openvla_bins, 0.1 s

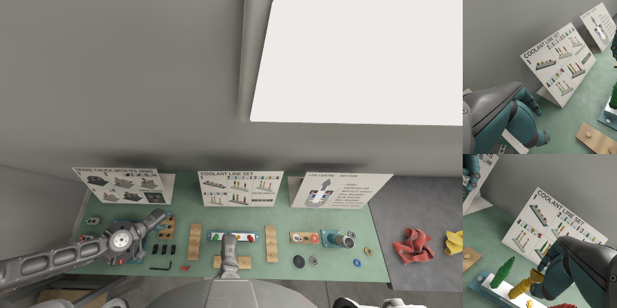R -19 399 704, 0 37 93, 4 -93 37, 15, tips 15 26 125, 15 68 126, 6 43 74, -10 40 66. L -293 315 727, 18 45 87, -47 82 -33, 18, tips 15 -23 124, 15 -70 126, 6 -43 74, -10 -41 66. Base. Head 0 69. Camera 1816, 0 -36 -93

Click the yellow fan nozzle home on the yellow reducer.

128 128 128 128 128 128 17 128 128 128 128 128 128 128 128 128 128 128 128 128 128 128 128 128 128 49 128 128 128 128 128 128 128 128 128 128 128 128 128 128 128 128 128
